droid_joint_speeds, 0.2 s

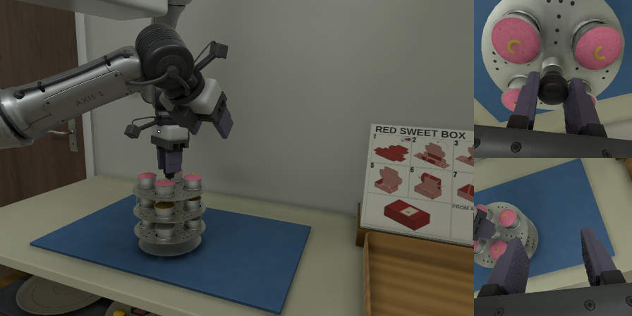R joints 5 12 -45 120 47 -79 137, 278 74 344, -10 74 -66, 99 14 0, 58. L joints -41 14 -30 132 -9 -90 106, 96 137 221, 0 0 -100, -97 26 0, 30. Torso joints 704. Base. Camera 676 -398 426, -56 80 -23, 81 58 4

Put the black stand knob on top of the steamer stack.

[0.00, 0.00, 0.00, 0.00, 0.00, 0.00, 0.00, 0.38, 0.01, 0.00, 0.02, -0.09, 0.02, 0.08, 0.00, 0.71, 0.000, 0.000, 0.000, 0.00]
